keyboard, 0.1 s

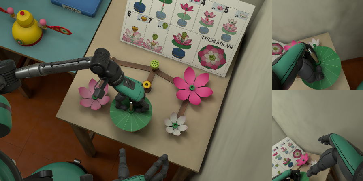R 25 1044 212, 27 45 85, 96 -18 -20, 96, tips 15 -12 123, 21 106 124, 4 106 125, -13 107 122, -28 104 102. L -9 1230 399, -5 94 -33, -98 1 17, 16, tips 17 -25 106, 17 -68 108, 6 -44 69, -10 -41 61, -22 -40 55. Base. Camera 1343, 1 93 36, 100 -1 0

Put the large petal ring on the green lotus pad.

L> r3
